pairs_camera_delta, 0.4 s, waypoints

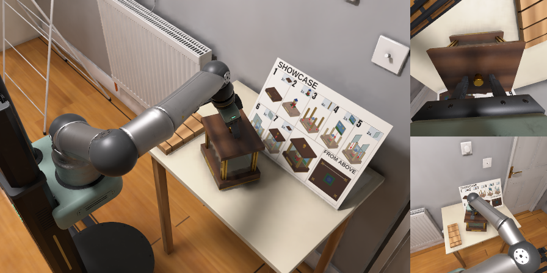R 84 -26 1236, 25 60 76, -34 -68 65, 48. Camera 1850, 1 -69 -72

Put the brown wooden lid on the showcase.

position x=-12 y=-29 z=-37 rotation rx=-0.1 ry=+0.0 rz=+0.0 grip=+22
